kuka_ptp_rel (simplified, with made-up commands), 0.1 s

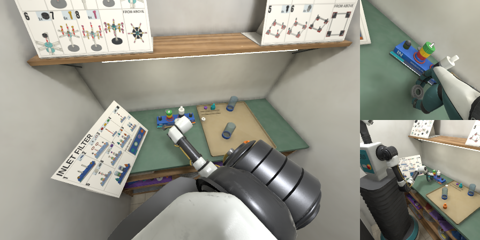R joints -1 11 102 -8 -69 32, 434 -334 40, 0 0 -100, 88 -47 0, 34, tips 15 21 124, 24 69 125, 7 70 125, -10 41 61, -21 40 55. Torso joints 442. Base. Head -38 50. Camera 52 -51 720, 50 -39 -77, -62 -79 0

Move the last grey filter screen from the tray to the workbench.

PTP_REL {A1 -0.13, A2 -0.05, A3 -0.47, A4 -0.09, A5 0.59, A6 0.11}
GRIP(19.0)
